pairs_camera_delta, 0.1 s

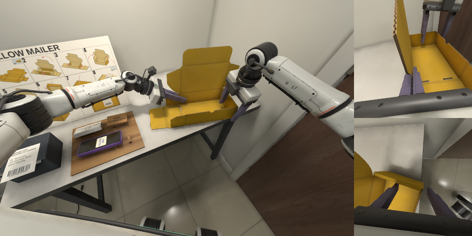R 226 -38 595, -3 52 86, 33 81 -48, 90. L 31 -90 646, 85 20 49, 20 73 -65, 2. Base. Head 9 49. Camera 1209, 0 -66 -75

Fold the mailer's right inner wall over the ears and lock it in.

R: position x=+12 y=-4 z=+4 rotation rx=+2.5 ry=-9.0 rz=-14.8 | L: position x=+0 y=+0 z=+0 rotation rx=+0.0 ry=-0.1 rz=+0.0 grip=-2 | base forward=+0 left=+0 turn_left=+0.0 | head pan=-0.1 tilt=-0.1
